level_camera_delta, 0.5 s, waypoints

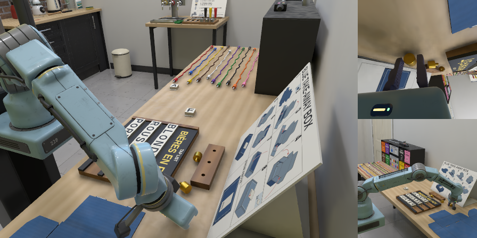R -30 451 391, 29 90 34, -75 -1 66, 30. Base. Camera 473, -2 49 87, 100 4 0

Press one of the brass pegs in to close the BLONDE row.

R501503499500500500470 B500501500
